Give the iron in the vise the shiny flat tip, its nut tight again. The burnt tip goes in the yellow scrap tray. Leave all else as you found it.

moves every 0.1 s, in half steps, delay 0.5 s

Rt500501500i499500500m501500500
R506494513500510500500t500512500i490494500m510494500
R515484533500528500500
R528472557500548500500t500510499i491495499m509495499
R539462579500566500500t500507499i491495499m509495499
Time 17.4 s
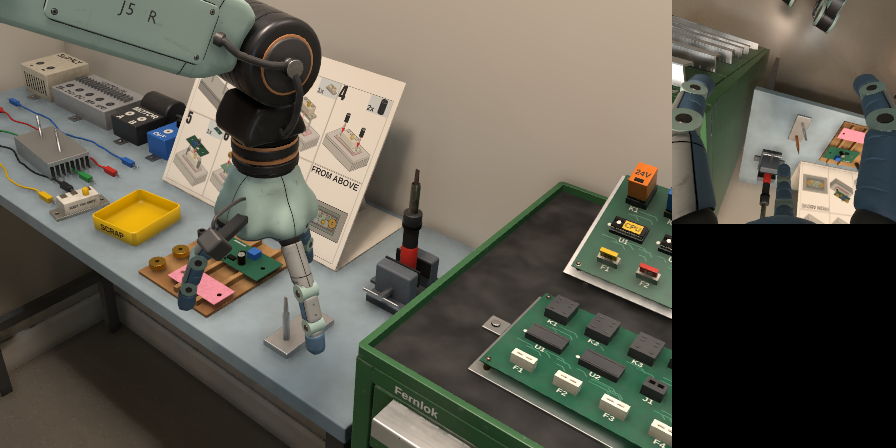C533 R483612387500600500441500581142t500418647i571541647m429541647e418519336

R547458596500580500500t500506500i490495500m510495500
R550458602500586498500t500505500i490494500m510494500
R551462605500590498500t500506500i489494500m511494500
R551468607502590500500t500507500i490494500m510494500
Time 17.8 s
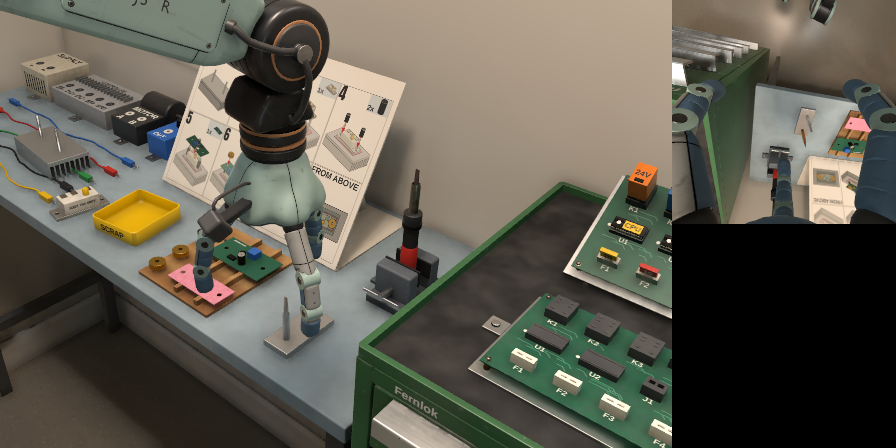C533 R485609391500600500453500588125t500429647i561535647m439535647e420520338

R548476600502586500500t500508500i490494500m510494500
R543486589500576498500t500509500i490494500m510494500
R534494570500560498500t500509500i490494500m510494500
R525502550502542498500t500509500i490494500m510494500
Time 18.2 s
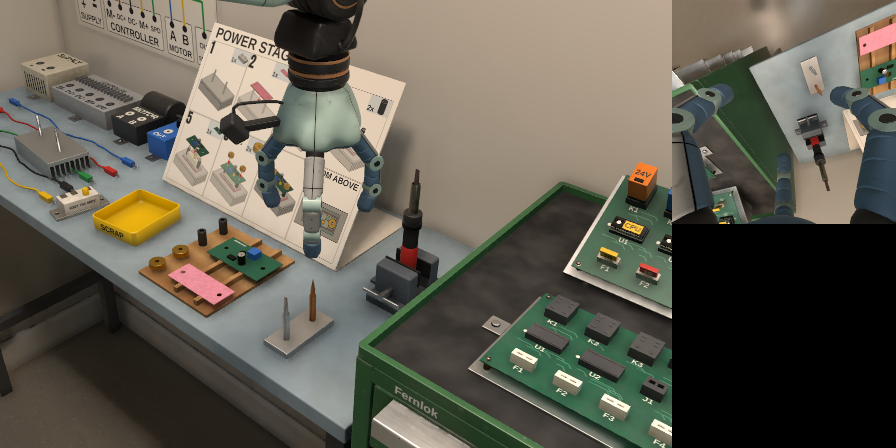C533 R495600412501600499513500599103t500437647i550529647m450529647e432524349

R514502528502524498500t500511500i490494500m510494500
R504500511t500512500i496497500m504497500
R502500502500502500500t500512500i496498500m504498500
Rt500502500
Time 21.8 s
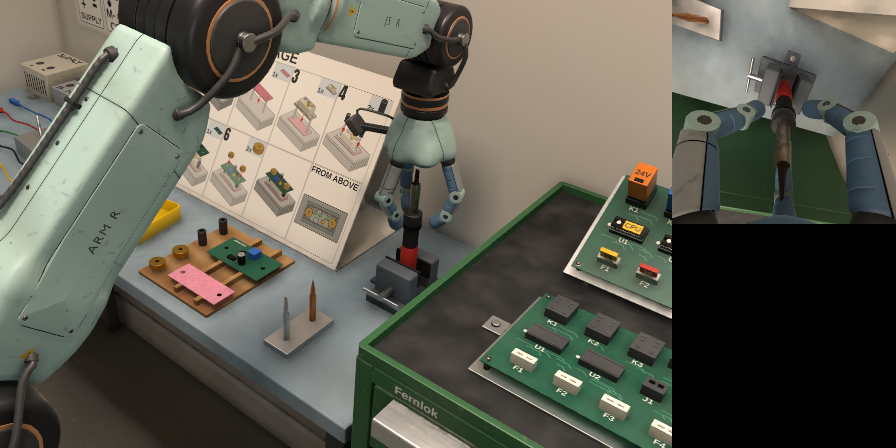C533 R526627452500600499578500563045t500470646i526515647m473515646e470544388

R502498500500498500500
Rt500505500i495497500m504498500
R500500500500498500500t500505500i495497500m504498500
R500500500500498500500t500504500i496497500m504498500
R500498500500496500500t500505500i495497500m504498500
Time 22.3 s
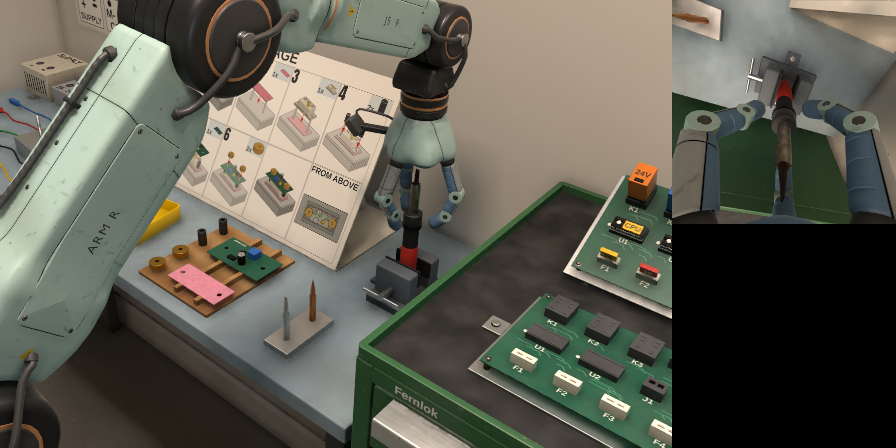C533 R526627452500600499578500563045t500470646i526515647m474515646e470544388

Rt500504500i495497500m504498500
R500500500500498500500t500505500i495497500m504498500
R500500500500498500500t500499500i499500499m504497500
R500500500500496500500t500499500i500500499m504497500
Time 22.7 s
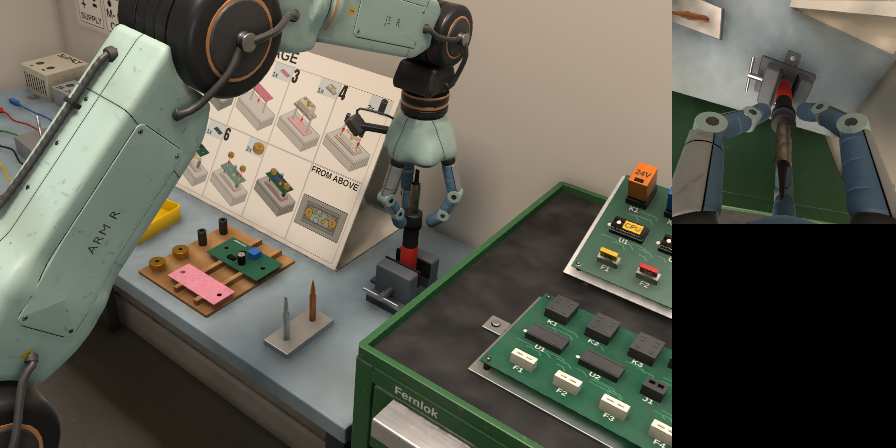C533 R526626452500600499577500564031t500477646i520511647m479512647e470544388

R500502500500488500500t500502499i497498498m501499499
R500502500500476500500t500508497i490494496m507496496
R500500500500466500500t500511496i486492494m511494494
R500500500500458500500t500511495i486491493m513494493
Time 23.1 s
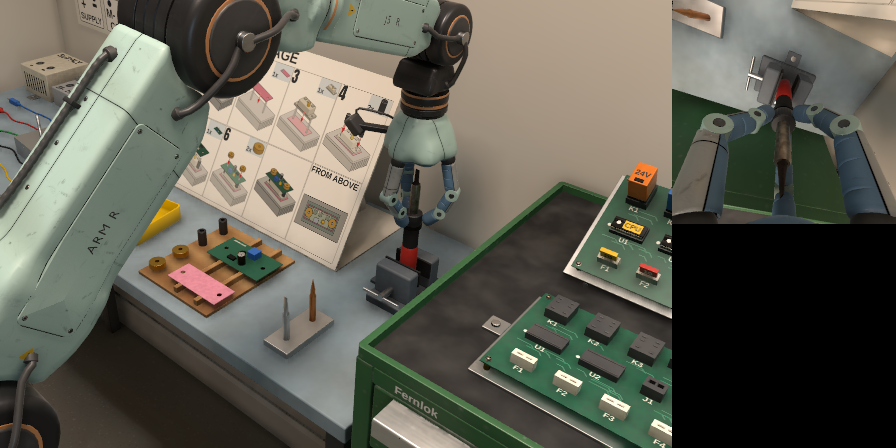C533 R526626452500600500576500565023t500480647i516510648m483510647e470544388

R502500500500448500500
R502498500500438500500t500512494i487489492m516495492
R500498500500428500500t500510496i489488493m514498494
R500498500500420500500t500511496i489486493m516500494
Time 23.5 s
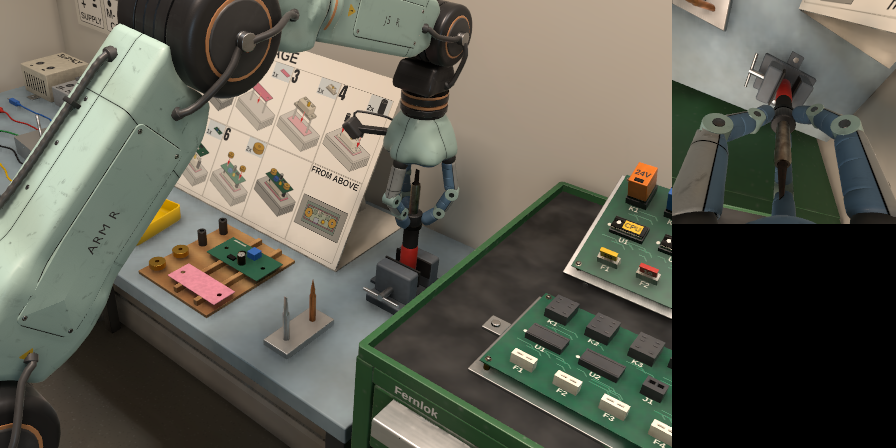C533 R526626452501600500566500575021t500481647i515510647m484508646e470544388

R500498500500412500500t500512495i489483491m518501493
R500498500500406500500t500514494i490479490m520502492
R498500500500404502500t500515493i491477490m518498492
R496498497500404502500i492475490m516499493
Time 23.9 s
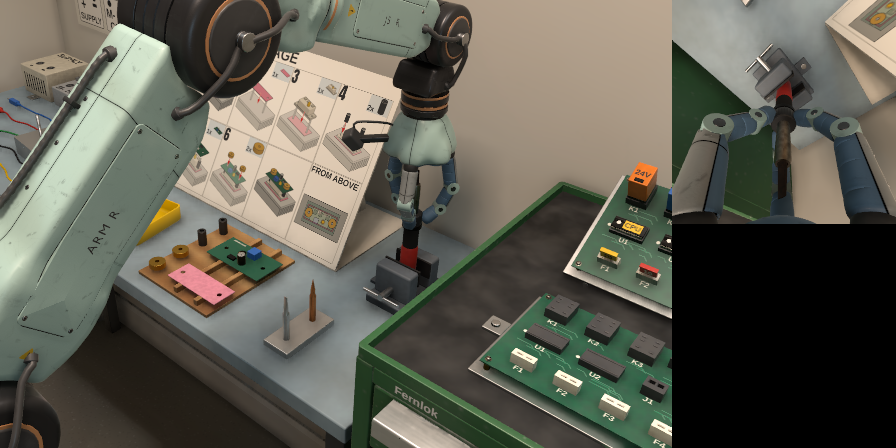C533 R526626452501600500530500595019t500482646i512512646m483504645e470544388

R497498495500404500500t499515493i494473490m516502494
R497498495500404500500
R499498494500402502500
R499498494500404502500
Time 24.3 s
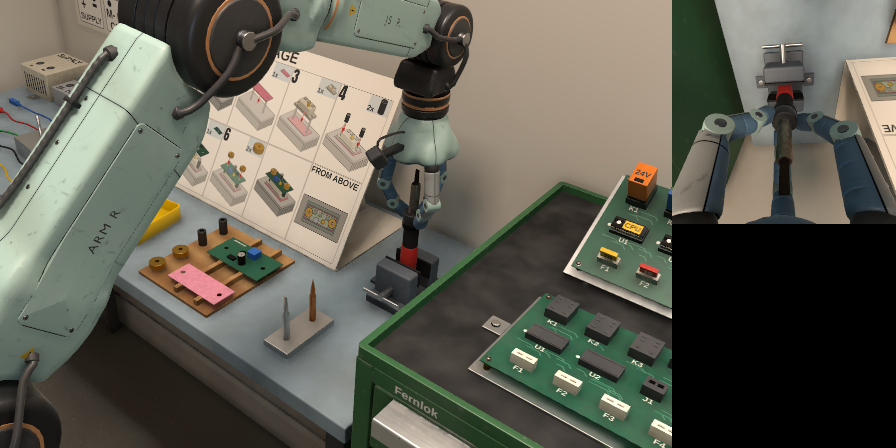C533 R527626453501600500463500593017t500482646i508516646m487504645e470544388

R501498492500404500500
R501500492500404500500t499514493i489474488m512500494
R503500492500404500500
R505498493500410500500
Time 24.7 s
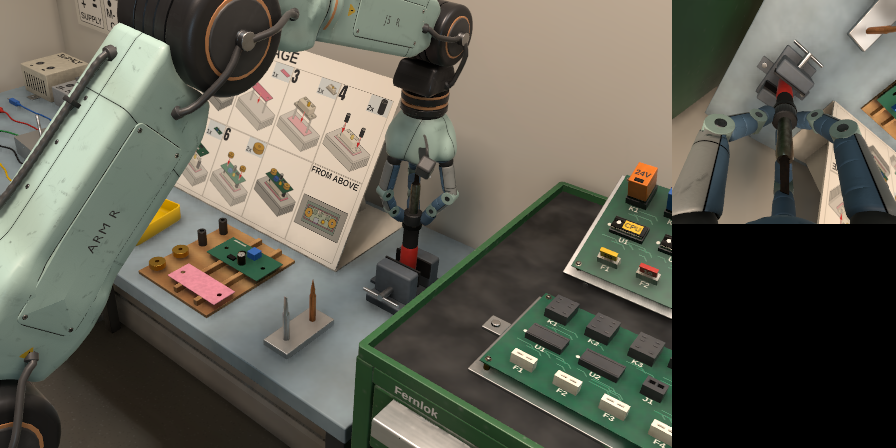C533 R526626453500600501411500545017t500482647i511514647m489506645e470544388

R507498493500444498500
hold
hold
R509500495
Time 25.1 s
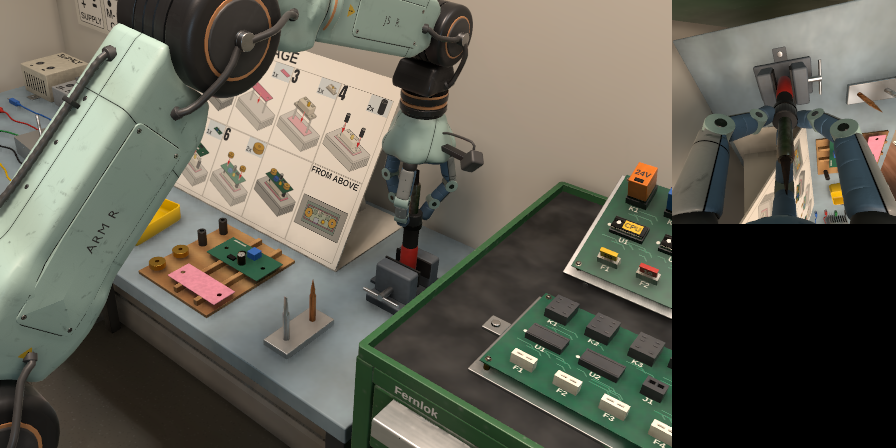C533 R525626453499600501403500474017t500482646i512514647m489507645e470544388

R502500498500500500500
Rt499515493m512500495
hold
hold
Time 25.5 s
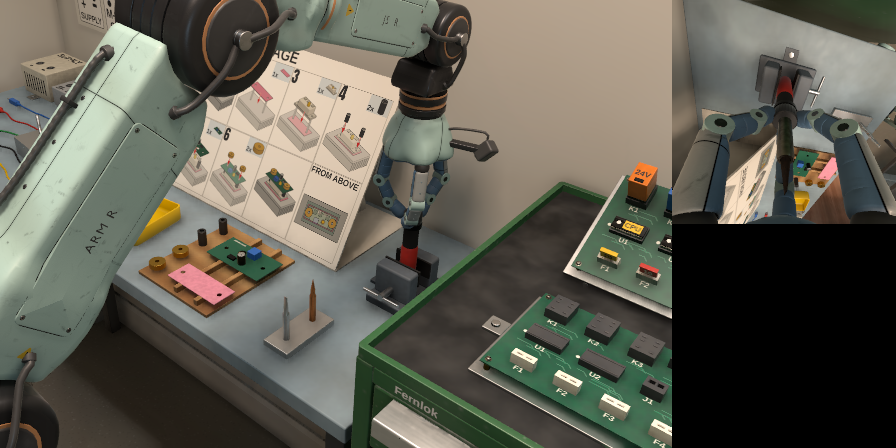C533 R525626453499600501418500443017t500482646i511514647m489507645e470544388

R500500500500500500500t499515492m510500496
hold
Rt499516492m508499497
hold
R500500500500500500500t499516492i487476487m506498497
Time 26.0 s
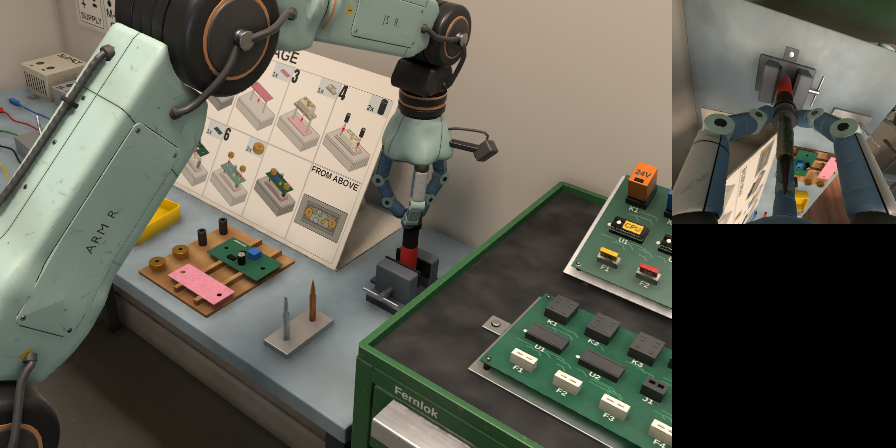C533 R525626453499600501418500443017t500482647i512513647m490508644e470544388

hold
hold
Rm505499498
hold
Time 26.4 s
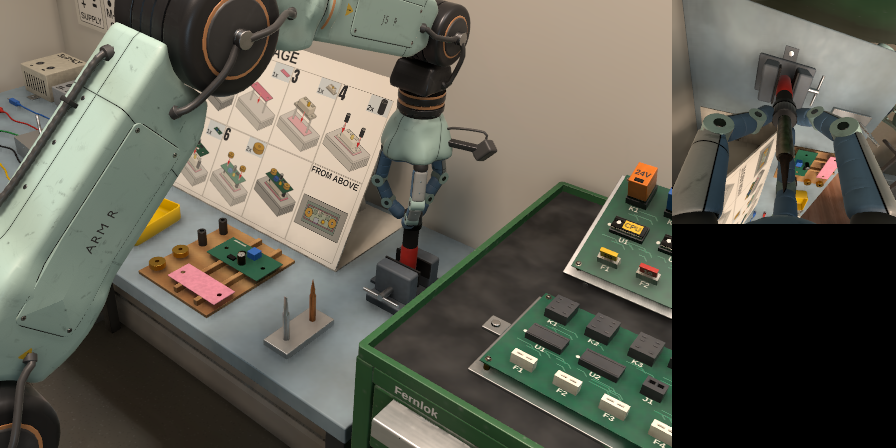C533 R524626453499600501418500442017t500481647i513512647m492509644e469544388

R504500499500502500500t500509496i491487494m502499499
R509500495500504500500t500501500i499499500m501500500
R511500496500504498500t500498500i502501500m499501500
R511500496500506498500t500496500i504501500m498502500
R507502497500508500500t500491499i510502499m492504499
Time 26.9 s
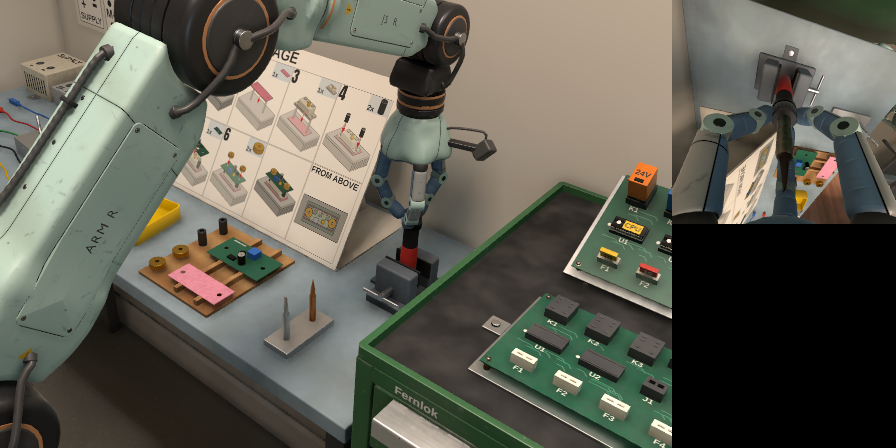C533 R524626453499600501418500442017t500481647i514512647m492508644e469544388

R502502498500510500500t500493500i510501499m490504500
R502500500498530500500t500497500i507500499m489503500
R500500500498568500500i502499500m493501501
R500500500500596500500m498500501
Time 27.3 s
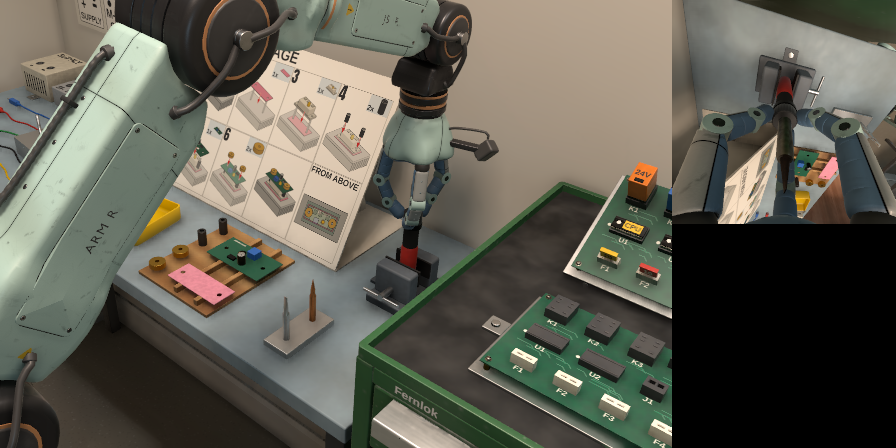C533 R525626452500600501417500444022t500479647i514515648m488510646e470544388

R500500500500606500500
R500500500500608500500i500499500
R500500500500606498500
R500500500500606498500
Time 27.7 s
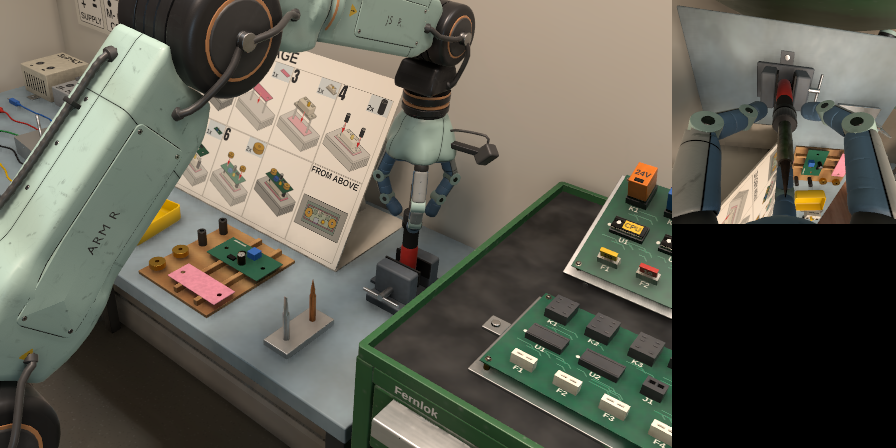C533 R526626452500600500408500461039t500472647i524515646m477514646e470544388

R500500500500606500500
R500500500500606500500
R500500500500606500500
R498500500500608500500
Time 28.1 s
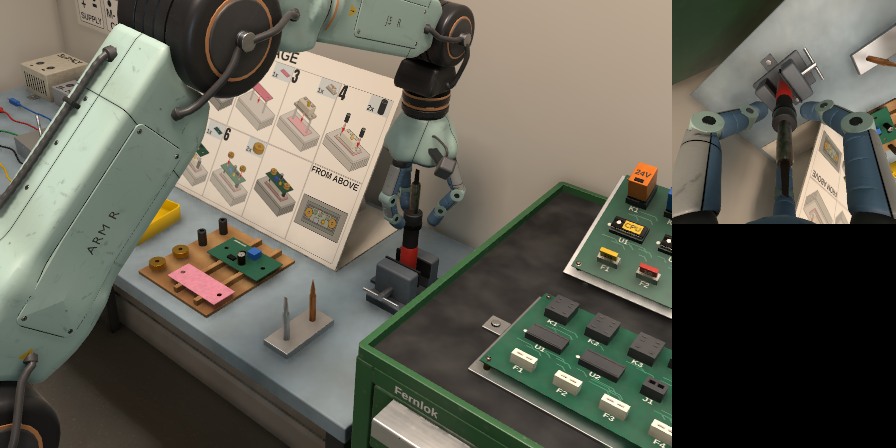C533 R526626452500600501408500539039t500473647i524514647m476514646e470544388

R500500500500608500500
R500500500500608500500
R500500500500606500500
R500500500500606500500
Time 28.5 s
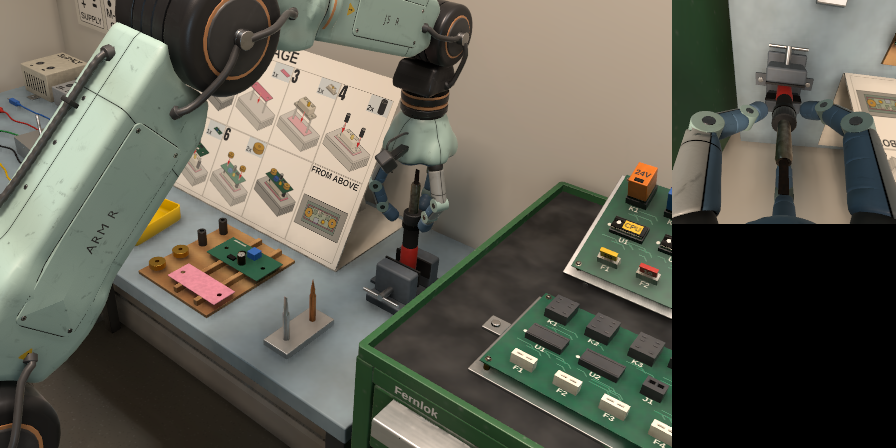C533 R526626452501600501464500593039t500473647i524514647m477514646e470544387

R500500500500608500500
R500500500500608500500
R500500500500606500500
R500500500500606500500
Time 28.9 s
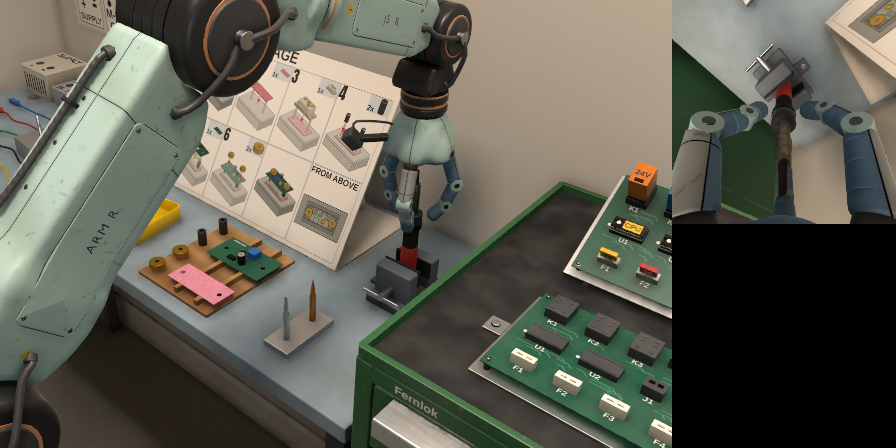C533 R526626452501600500544500590039t500473647i524514647m477514646e470544388

R500500500500606500500
R500500500500606500500
R500500500498608500500
R500500500498608500500
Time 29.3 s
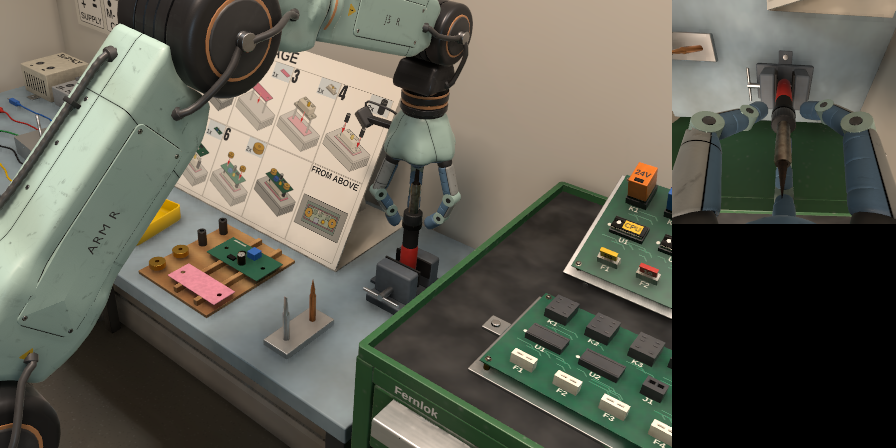C533 R526626452500600500596500529039t500473647i524514647m477514646e470544388

R500500500500606498500
R500500500500606498500
R500500498500606500500
R500500500500608500500
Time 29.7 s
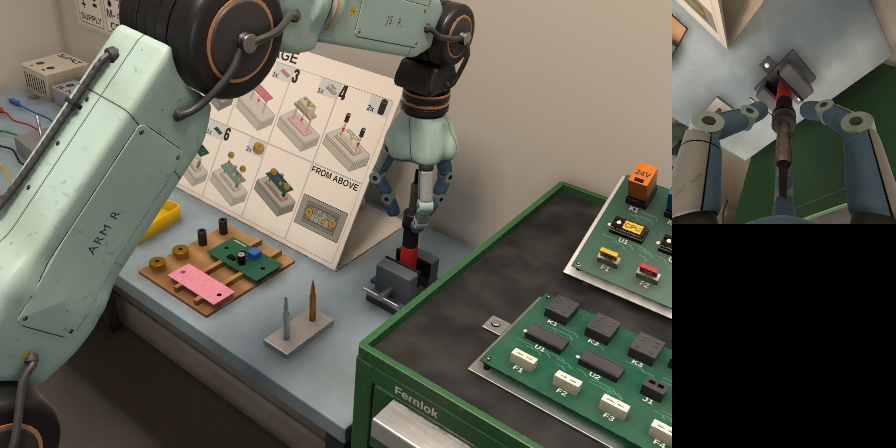C533 R526626452499600500587500451039t500473647i524514647m477514646e470545388

R500500500500606498500
R500500500500586500500
R500500500500544500500
hold
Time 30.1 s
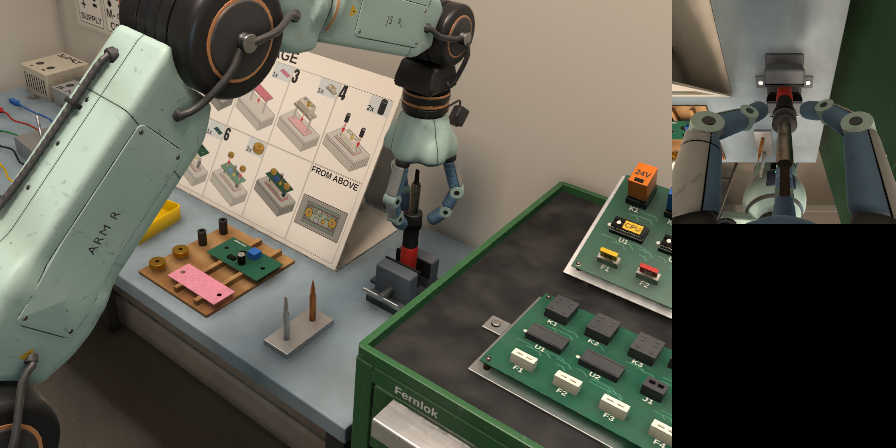C533 R526626452499600500524500403039t500473647i524514647m477514646e470545388

hold
Rt500505500i496498500m504498500
R500500500500498500500
Rt500505500i496498500m504497500
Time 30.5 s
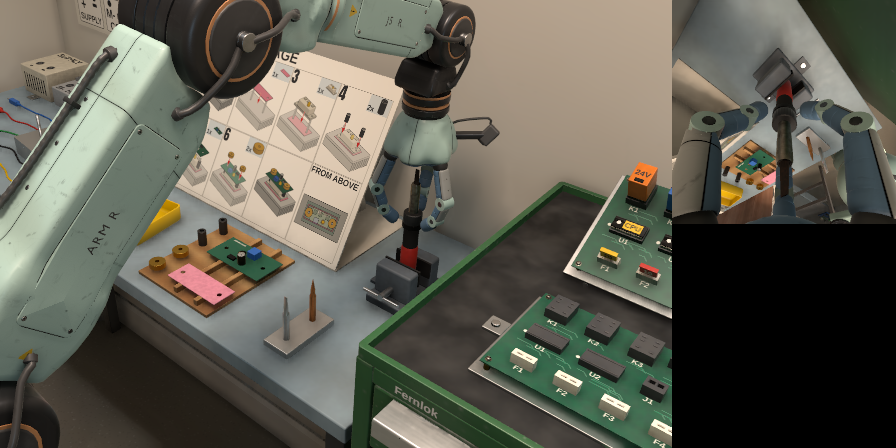C533 R526626452499600501457500410039t500473647i524514647m477514646e470544388

R500500500500498500500t500505500i496498500m504497500
R500500500500496500500t500505500i496497500m504497500
Rt500505500i496497500m504498500
R500500500500498500500t500505500i495497500m504498500
R500500500500490500500t500503498i496498498m504498498
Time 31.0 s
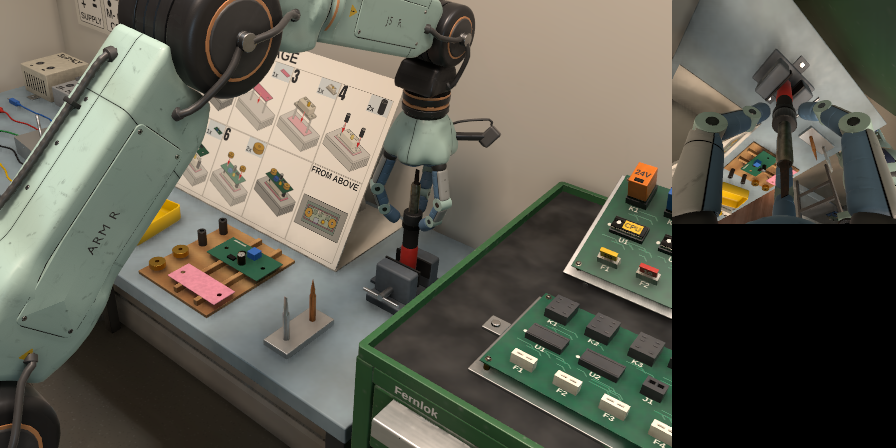C533 R526626452499600501456500410033t500476647i521512647m479512647e470544388

R498500500500454500500t500508495i489494494m511494494
R498500500500414500500t500514492i483490489m517490489
R500498500500396500500t500516492i481489488m518490489
R500498500500392502500t500515493i482489489
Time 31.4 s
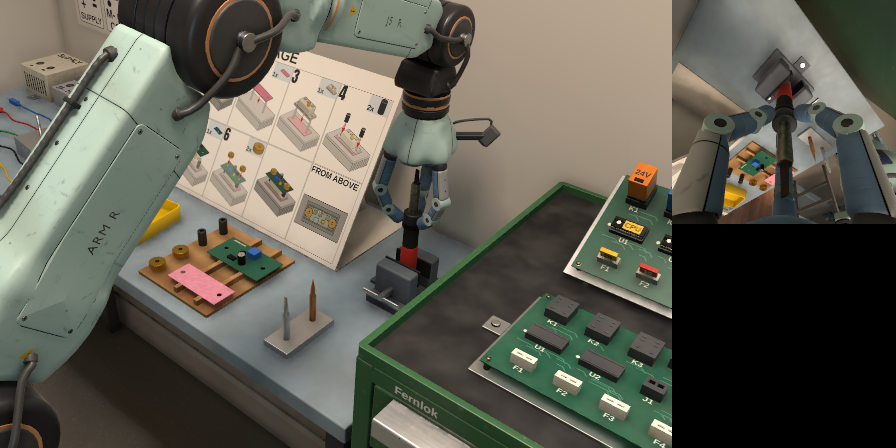C533 R526626452499600501458500409023t500482647i518510647m483510647e470544388

R498498500500392502500i483489490
R498498500500392500500m518491490
R500498500500392500500
R500498500500394500500
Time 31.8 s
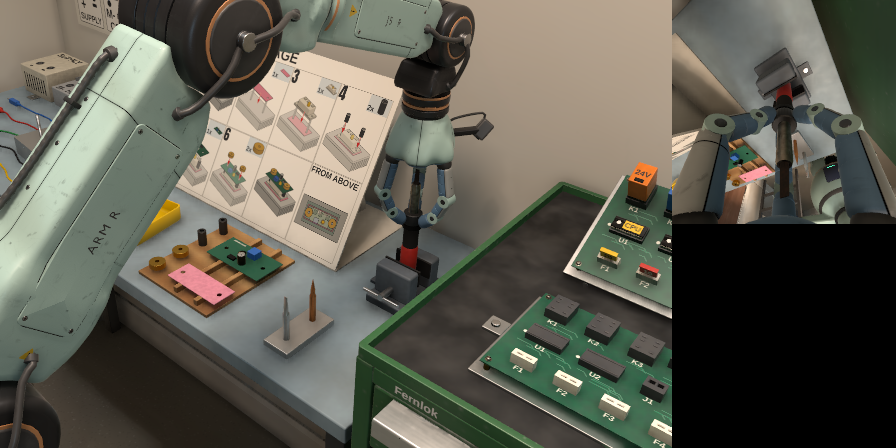C533 R526626452500600500491500400020t500483646i516509646m484508646e470544388

R500498500500392500500
R500498500500392502500
R500498500500394502500
R500498500502392500500
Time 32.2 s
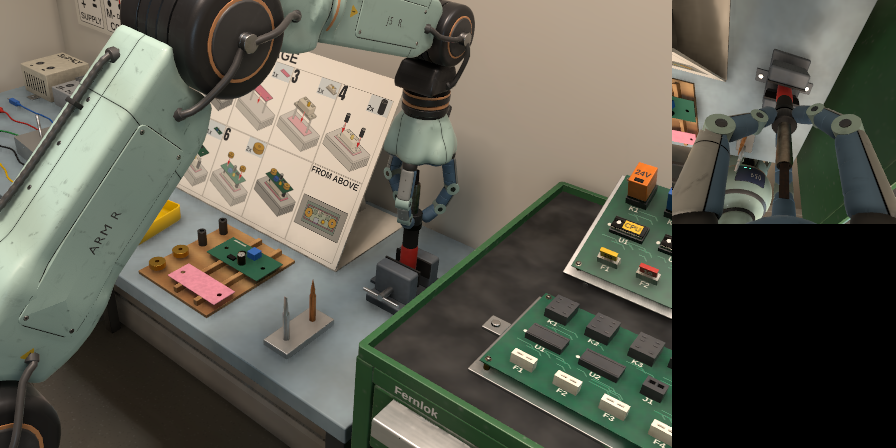C533 R526626452500600499567500426019t500483646i516509646m484508646e470544388

R500498500502392500500
R500498500500392500500
R500498500500392500500
R500498500500394500500
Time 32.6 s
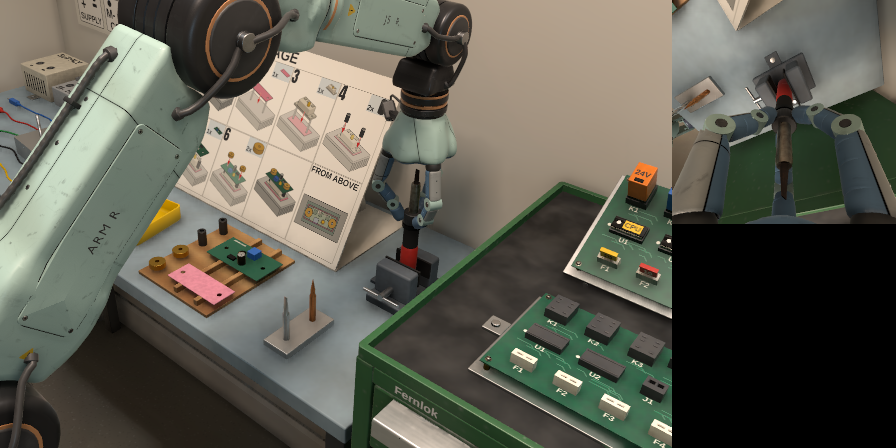C533 R526626452500600499600500498019t500483646i516509646m484509646e470544388

R500498502500394500500
R500498502500392502500
R500498502500392502500
R500498502500392500500
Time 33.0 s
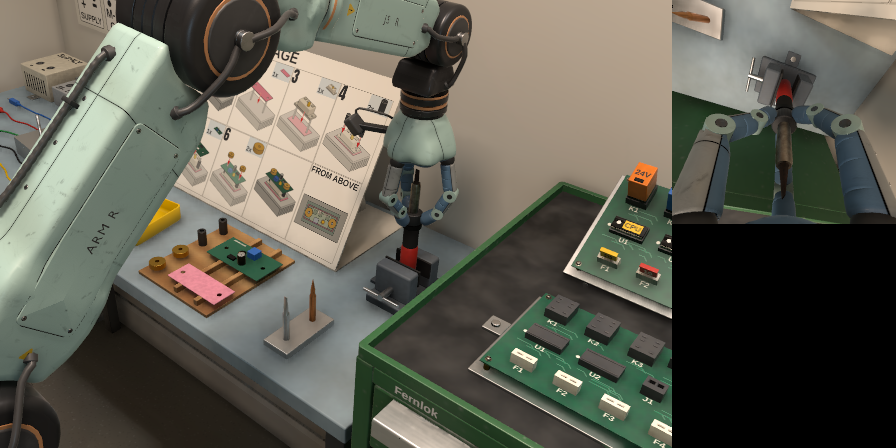C533 R526626452501600500570500571019t500483646i516509646m484508646e470544388

R500498502500394500500
R500498502500392500500
R500498502500392500500
R500498502500392500500
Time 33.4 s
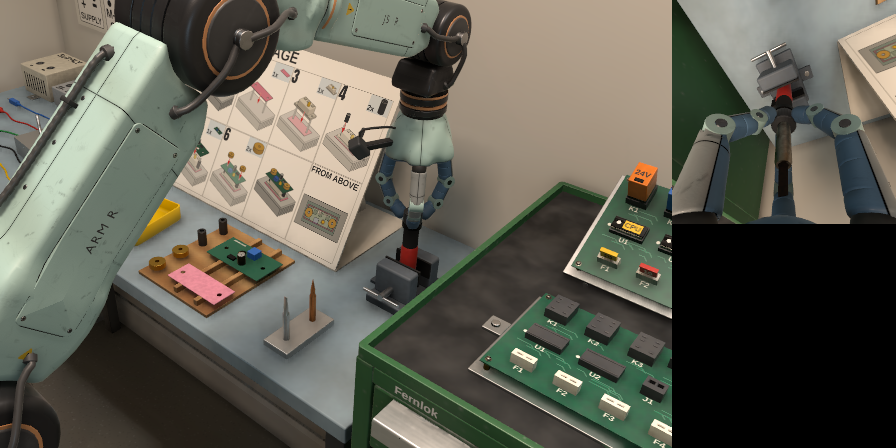C533 R526626452500600500496500600019t500483646i515509646m484508646e470544388

R500498502500394502500
R500498502502392502500
R500498502502392500500
R498498502500400500500
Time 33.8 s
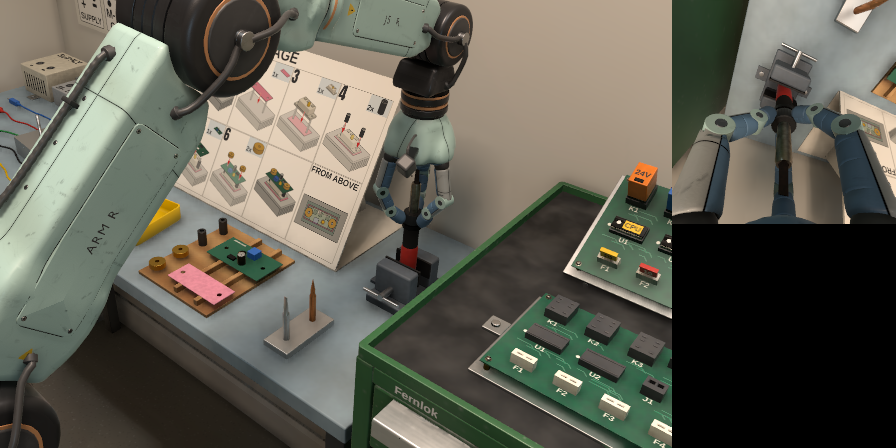C533 R526626452500600500424500565019t500483646i516509646m484508646e470544388

R498498502500438500500
R498498500500478500500
hold
hold
